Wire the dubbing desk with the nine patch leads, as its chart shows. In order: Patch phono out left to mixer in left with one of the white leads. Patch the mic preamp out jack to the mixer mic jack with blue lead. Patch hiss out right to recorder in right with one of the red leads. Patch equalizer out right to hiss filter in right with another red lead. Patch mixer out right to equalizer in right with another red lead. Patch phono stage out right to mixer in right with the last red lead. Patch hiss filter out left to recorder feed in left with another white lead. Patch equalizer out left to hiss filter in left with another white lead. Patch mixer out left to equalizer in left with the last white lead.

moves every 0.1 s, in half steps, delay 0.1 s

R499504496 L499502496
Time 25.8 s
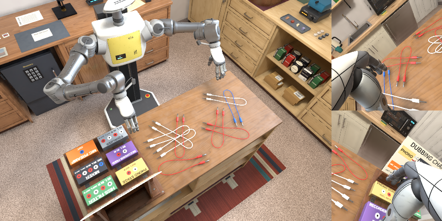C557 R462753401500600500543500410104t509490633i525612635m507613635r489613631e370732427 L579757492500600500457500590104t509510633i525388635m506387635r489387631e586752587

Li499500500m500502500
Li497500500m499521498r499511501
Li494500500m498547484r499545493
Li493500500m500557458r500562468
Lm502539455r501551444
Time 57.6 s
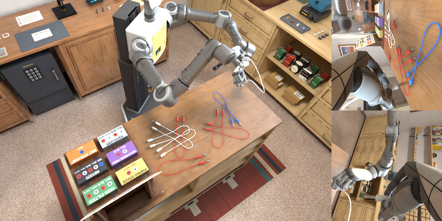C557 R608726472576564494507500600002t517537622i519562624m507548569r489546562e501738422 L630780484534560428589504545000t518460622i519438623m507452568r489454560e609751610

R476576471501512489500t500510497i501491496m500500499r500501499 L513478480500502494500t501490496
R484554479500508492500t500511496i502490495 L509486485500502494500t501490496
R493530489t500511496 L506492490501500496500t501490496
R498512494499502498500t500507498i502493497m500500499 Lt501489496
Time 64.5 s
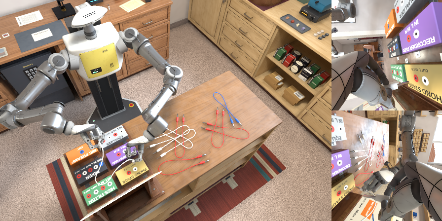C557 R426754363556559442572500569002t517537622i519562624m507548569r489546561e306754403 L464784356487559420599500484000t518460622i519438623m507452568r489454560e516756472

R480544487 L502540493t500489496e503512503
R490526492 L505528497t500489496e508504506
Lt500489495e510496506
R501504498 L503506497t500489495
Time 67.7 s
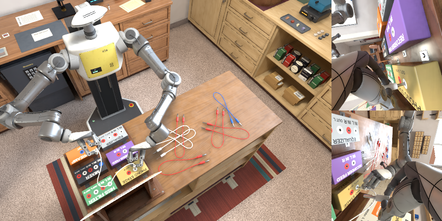C557 R422762361557559443571500571002t517537622i519562624m507548569r489546561e304757405 L465797356484550415599504483000t518460622i520438624m507452568r489454561e516769475

L505518497t504465479i506532476
L503524497t504464478m500500499r500500499e510498508
L503530497t504465478
L503530497t504465478
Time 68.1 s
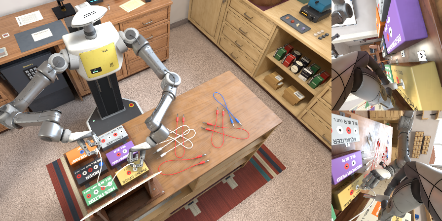C557 R422762361557559443571500571002t517537622i519562624m507548569r489546561e304757405 L465799355484550415599503483000t518459622i519437623m507452568r489454561e515769475

L503534497t504465478
L503540497t505465478i508532475
L503544497t505465478
L503536497t505465478
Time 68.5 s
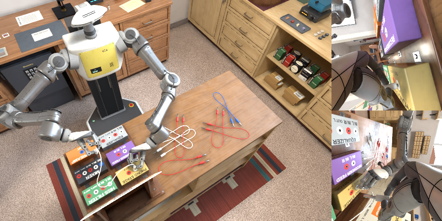C557 R422762361557559443571500571002t517537622i519562624m507548569r489546561e304757405 L465802355484549415599503483000t518460622i519437623m507452568r489454560e514772475

R503502497 L504534499t505465479
Lt505465479
Lt505465479
Lt505464479
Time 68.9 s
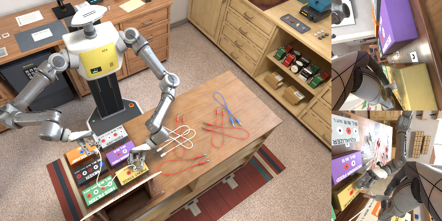C557 R422762362557559443571500571002t517537622i519562624m507548569r489546561e304757405 L465803355484549414599503483000t518460622i519438623m507452568r489454560e514772475

Lt505466480i508531477
L504526499t502482492i504517491
L504520499t500500499i500501500
L505512497t500501500i500499500
L505496495498500501500
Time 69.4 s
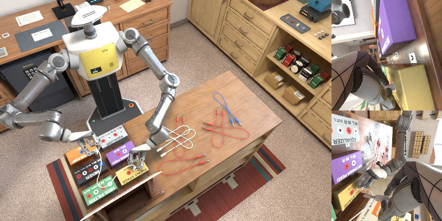C557 R422762361557559443571500571002t517537622i519562624m507548569r489546561e304757405 L465804356484550415599504483000t518461622i519437623m507452568r489454560e514773475

R502502499 L505488495t500501500i500499500
R499506498500502500500 L503490497t500502500i500499500
R493518496500506500500t500505498 L507482502t499506500i499495500m500500501r500501501
R484534494498510501500 L511464512t499507500i499492500m500501506r500502505e536466520
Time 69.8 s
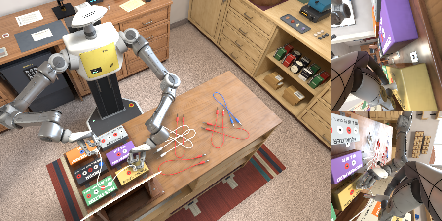C557 R422762361557559442571500570002t517537622i519562624m507548569r489546561e303757405 L465802356484549414599503483004t517463622i519435623m507452568r489454560e515771476

R473554491498514501500 L520442522i499494500m500502508r501503507e551448530
R464576487500518500500 L530428529i500499500m500501508r501502507e555446537
R464590487500518500500 L540420535501500498500i500501500m500500506r500500505
R472598489500518500500 L548422535505500497500r500500504
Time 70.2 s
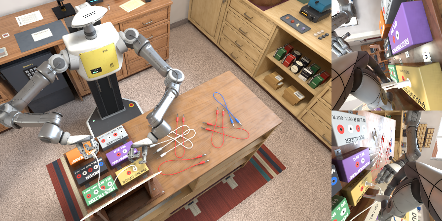C557 R415774359550559436579500562002t517537622i519562624m507548569r489546561e296761411 L469789361484549414599503484012t516469622i518429623m507454577r490457568e524762481

R484588494500514500500t500505498 L547434531508498498500
R495568495t500506498 L540452527512498499500r500500501
R499542496t500506498 L526468520512498497500m500500501
R501520498t500505499 L512480515512498497500e519454516
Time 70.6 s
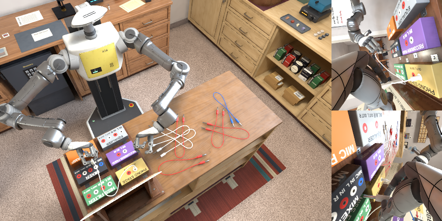C557 R411790358545559433583500556002t517537622i519562624m507548569r489546561e294768414 L477776368487555417599502485012t516469622i518429623m507453579r489457571e530753486

Rt500505499 L504490509510498497500e513462511
Rt500505499 L505494503506498498500e511472512
L506498498
hold
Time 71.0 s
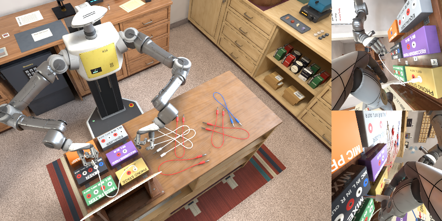C557 R411791358545559433583500556002t517537622i519562624m507548569r489546561e293769414 L478773370489559420599500487012t516469622i518429623m507453580r489457571e531749486

hold
hold
R503506497503500495500
R503512497508500490500
R501514498509500487500
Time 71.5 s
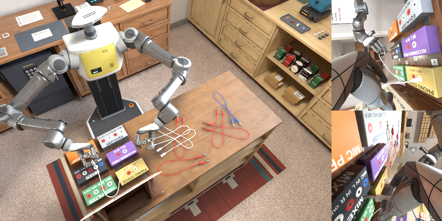C557 R411791358547558434583497556002t517537622i519562624m507548569r489546561e293770415 L478773370489559420599500487012t516469622i518429623m507453580r489457571e530749486

R502514499507500486500
R502514499504500491500
R501516498
R503514495 L506504498
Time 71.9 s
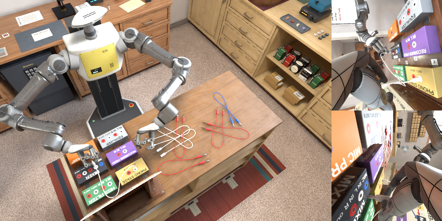C557 R411794358551557436582488555002t517537622i519562624m507548569r489546561e292772417 L478773370489559420599500487012t516469622i518429623m507453580r489457571e530749486

R503516497
R501518498
R501518498t500505498
R501514498
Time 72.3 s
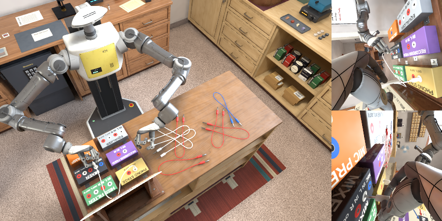C557 R411796358551557436582488555002t517537622i519562624m507548569r489546561e292773417 L478773370489559420599501487012t516469622i518429623m507453580r489457571e531749486

hold
hold
hold
hold
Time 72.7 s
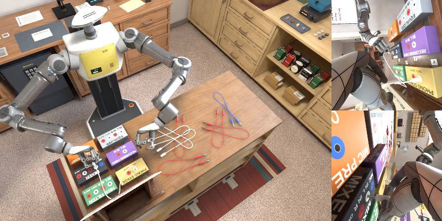C557 R411797358551557436582488555002t517537622i519562624m507548569r489546561e292774417 L478773370489559420599500487012t516469622i518429623m507453580r489457571e531749486

Rt500507498i501494497m500500501r500500501
R503508497t501512496i502489494
R503516497t501518493i503484491
R501522498t501519492i503482490m500500499r500500499
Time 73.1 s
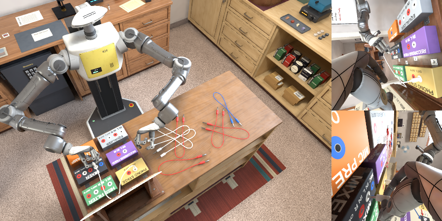C557 R411798358551557436582488555001t518538622i519561623m507548570r489546562e293774417 L478773370489559420599500487012t516469622i518429623m507453580r489457571e531749486

R502528499t502522490i504479487
R503528497t502526488i504476485
R503530497t503529486i504474482m500500499r500501499
R503534497t504532483i506472480
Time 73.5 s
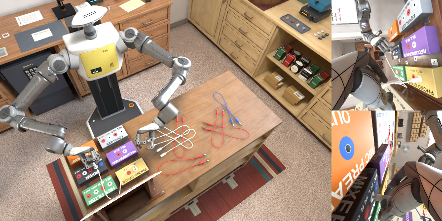C557 R411800358551557436582489556000t518538622i520560622m507548569r489546561e293775418 L478773371489559420599500487012t516469622i518429623m507453580r489457571e531749486

R503538497t504536480i507470477
R503534497t505536480
R502528499t504535481
Rt504535481
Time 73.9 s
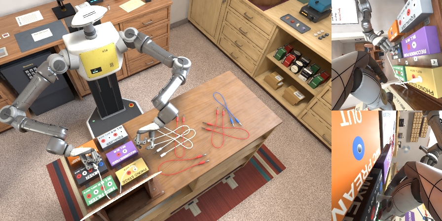C557 R411803358551556435582489556000t518538622i519560622m507548568r489547561e293777418 L478773371489559420599500487012t516469622i518429623m507453580r489457571e530749486

R503528497t504535481
Rt504535481
Rt503528487i505476484
R503522497t501510497i502491496
R503516497502500501500t500499500i500500501
R503506497500500500500i500501500 L509508496502498499500
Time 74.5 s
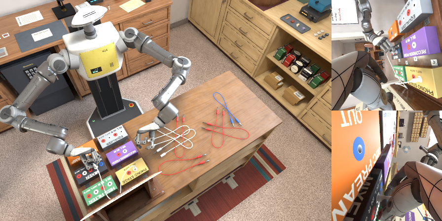C557 R411804358551557436582489556001t517537622i520560622m507548568r489547561e293777418 L478773371489559420599501487012t516469622i518429623m507453580r489457571e530749486

R503496495t500499500i499501500 L517510502502494499500
R503492495498500499500i500501500 L527514508504492499500
R501488498t499498500i499503500 L534522512504490499500
R497474505498500501500t499494500i499508500m500499503r500499503 L545528515504488499500
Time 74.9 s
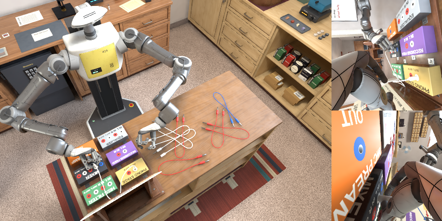C557 R411803358551556435582489556004t517535622i519562623m507548568r489547561e293776418 L481775371493561421600500491012t516469622i518429623m507453580r489457571e533749489

R490452511499500502500t499494500i499509500m500499507r500499505 L554534517506486500500
R485430512t499497500i499505500m500498508r500499506 L566540522508484500500e528490546
R483414513499500502500t500501500m500500507r500499505 L574548524508480500500e532488552
R486408510499498504500t500501500i500500501m500500505r500498505e468424504 L581548527508478500500e531490556
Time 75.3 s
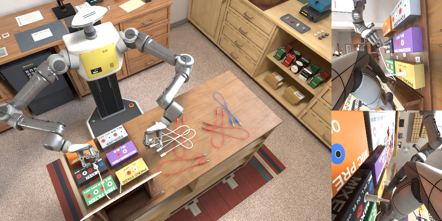C557 R408791360551556435583491556013t516530622i518571623m507546576r489545566e288767418 L493782376501564423600500502012t516469622i518429623m507453580r489457571e537749496

R492408508499494504500t500501500r500498504e475422500 L582554528509478502500e527496555
R504406501497490503500 L583546526509480502500
R521422501497486503500 L577552526508480500500
R542438495497482503500 L563538519508482500500
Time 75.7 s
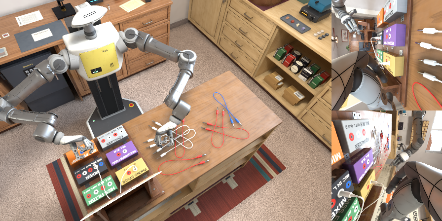C557 R407772362552556436580494560012t516531622i518571624m507547580r489543571e289756415 L509792382512569428599500516012t516469622i518429623m507453580r489457571e541750504

R561460495497482505500 L542528512506486500500
R577484495497482505500 L524514504
R588496496497482503500 L510508499
R576500497497484503500
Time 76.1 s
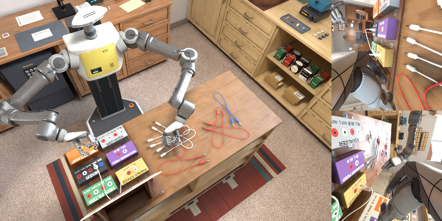C557 R421764362559556442571498570012t516531622i518571624m507547580r489543571e303759406 L517796385517571432597500524012t516469622i518429623m507453580r489457571e542750507

R551498499497486503500
R525498500
L501502498
R501504498
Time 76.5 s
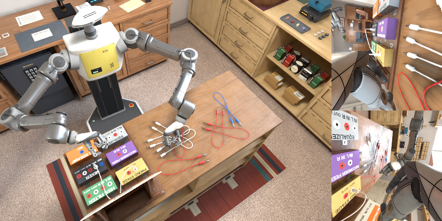C557 R430763362562556446566500575012t516531622i518571624m507547580r489543571e310759402 L517796385517571432597500524012t516469622i518429623m507453580r489457571e542750507

hold
hold
hold
R501504496
R499504496
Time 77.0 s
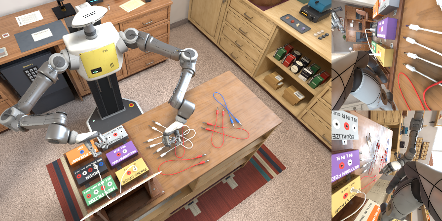C557 R430763362562556445566500575012t516531622i518571624m507547580r489543571e310760402 L517796385517571432597500524012t516469622i518429623m507453580r489457571e542750507

hold
hold
hold
B500502500
B501510502
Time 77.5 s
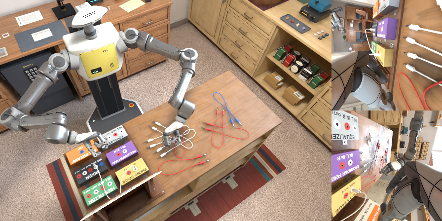C557 R430763362562556446566500575012t516531622i518571624m507547580r489543571e310760402 L517796385517571432597500524012t516469622i518429623m507453580r489457571e542750507

B502521504
B503533506
B503543508
B504552509
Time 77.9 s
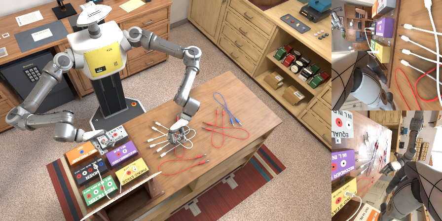C557 R443764368563556447565500576012t516531622i518571624m507547580r489543571e324760406 L530796392519571432597499526012t516469622i518429623m507453580r489457571e554750514

B504559511
B505565512
B505569513
B505571513
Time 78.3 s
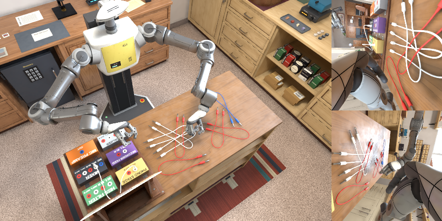C557 R472763381565556449562500578012t516531622i518571624m507547580r489543571e351760415 L558796407521571433596499529012t516469622i518429623m507453580r489457571e578750531

B505570513
B505568513
B504564512
B504558511
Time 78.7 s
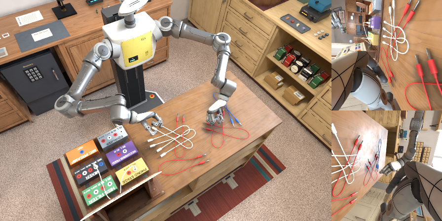C557 R504763396567556451559500581012t516531622i518571624m507547580r489543571e381760425 L589796426523571433595500533012t516469622i518429623m507453580r489457571e604750549

B504550509
B503541508
B502531505
B502520504
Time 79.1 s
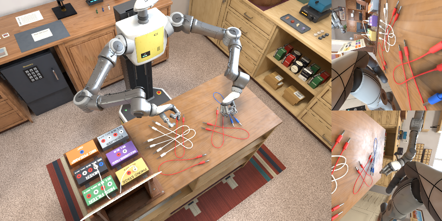C557 R524763406567556452557500582012t516531622i518571624m507547580r489543571e400760433 L608796438524571434594500535012t516469622i518429623m507453580r489457571e619750562

hold
hold
hold
L501502496500498500500
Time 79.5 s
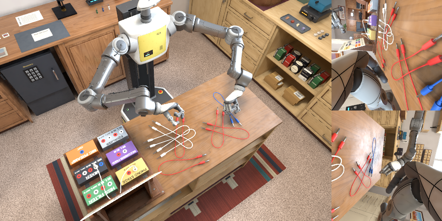C557 R525764407568556453557500582012t516531622i518571624m507547580r489543571e402760433 L609796439525571434594500535012t516469622i518429623m507453580r489457571e621750563

hold
hold
L506504498
hold
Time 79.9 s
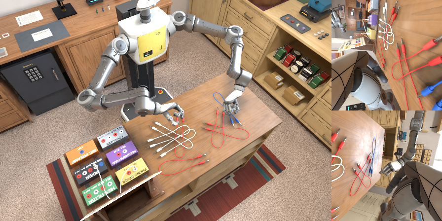C557 R526763407568556453557500582012t516531622i518571624m507547580r489543571e402760433 L610796439525571434593500536012t516469622i518429623m507453580r489457571e621750563

hold
hold
hold
R518520506500504500500 L527520508500490500500
R535536514500508500500 L550538518500482500500
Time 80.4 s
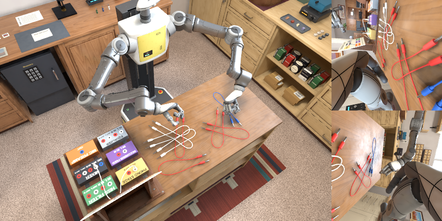C557 R526764407568556452557500582012t516531622i518571624m507547580r489543571e403760433 L610796439526571434593500536012t516469622i518429623m507453580r489457571e622750564

R542546520500512500500 L564548525501478502500
R540540519500510500500 L561544521500478500500
R526528512499506498500 L540530512500486500500
hold
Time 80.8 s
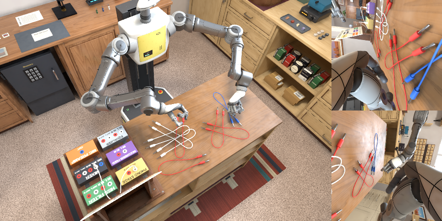C557 R533772411564556448563500578012t516531622i518571624m507547580r489543571e407765433 L622804444535571439587500550012t516469622i518429623m507453580r489457571e623753569

hold
hold
L508534492
L512564484e496520493
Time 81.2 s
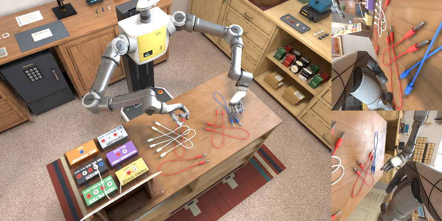C557 R533772411564556448563500578012t516531622i518571624m507547580r489543571e407765433 L622805444535571439586500550012t516469622i518429623m507453580r489457571e622754568

L514572484
L511554487499500498500
L511536495
L513522501
